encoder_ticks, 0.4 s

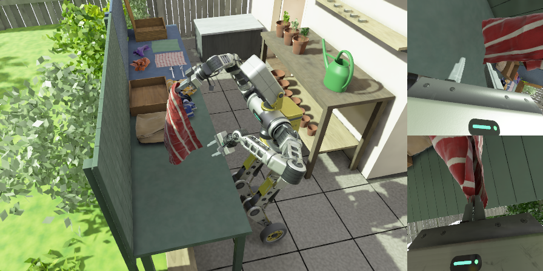R joints 151 -5 -115 48 -76 86 60, 533 -28 1380, 79 -23 -57, 28 96 0, 2. L joints 120 60 -101 131 89 -53 97, 417 108 1068, 50 -48 -72, 17 -76 63, 45. Torso joints 366. Base. Camera 769 1112 2112, -22 -71 -66, -95 32 -3
3764,1992,737,2593,1183,3026,2726,2,3418,2734,898,3536,3065,1444,3153,45,366,0,0,2048

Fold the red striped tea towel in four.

3764,1991,737,2592,1183,3026,2726,0,3433,2655,897,3550,2991,1406,3098,45,366,0,0,2048
